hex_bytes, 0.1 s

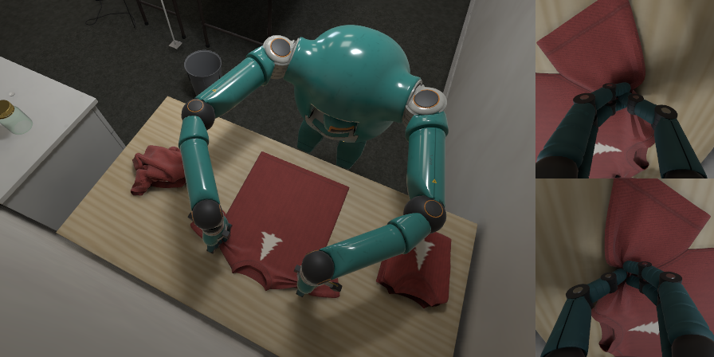R -136 934 252, 0 100 1, 43 -1 90, 0, tips 0 -6 142, 12 6 144, -12 8 145. L 116 932 129, -1 100 1, -44 0 -90, 0, tips 0 -1 141, 12 0 144, -12 -1 144. Base. Camera 950, 1 90 44, 100 -1 0

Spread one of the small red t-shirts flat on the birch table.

8017FF7D182B7FF800FFF8008008008008008008008008007FB8067D57E8801802FFF800800800800800800800800800800800800
